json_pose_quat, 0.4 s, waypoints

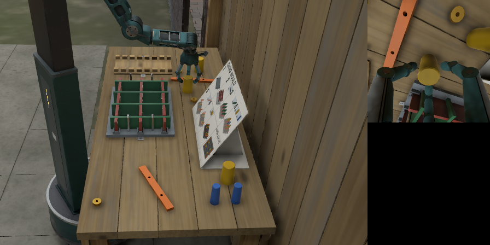R 478 -156 72, 0 0 -100, -61 -79 0, 58, tips 0 -37 153, 32 19 153, -32 19 152. Base. Camera -591 -1558 1054, 49 65 -58, 82 -58 5
{"arm": {"position": [0.478, -0.156, 0.072], "rotation": [0.001, 0.947, -0.320, 0.002], "gripper": 0.058, "thumb": [0.000, -0.037, 0.153], "index": [0.032, 0.019, 0.153], "middle": [-0.032, 0.019, 0.152]}, "base": [0.000, 0.000, 0.000]}

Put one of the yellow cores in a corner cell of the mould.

{"arm": {"gripper": 0.047, "thumb": [0.000, -0.031, 0.153], "index": [0.027, 0.016, 0.153], "middle": [-0.028, 0.017, 0.152]}}
